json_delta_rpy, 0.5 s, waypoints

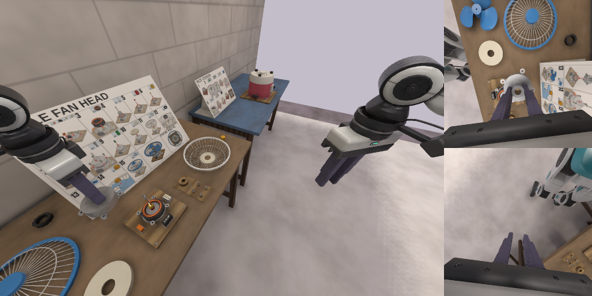R 380 -300 229, 0 0 -100, -17 98 0, 28. L 372 334 201, 0 0 -100, 51 86 0, 31. Base. Camera 153 -3 568, 73 -3 -68, -4 -100 0

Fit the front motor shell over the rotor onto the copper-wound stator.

{"right": {"position": {"x": 0.1, "y": 0.0, "z": 0.1}, "rotation": {"roll": 0.1, "pitch": 0.0, "yaw": 0.0}}, "left": {"position": {"x": 26.4, "y": -96.9, "z": 12.4}, "rotation": {"roll": -0.4, "pitch": -0.3, "yaw": -17.9}, "grip": 0.00}}
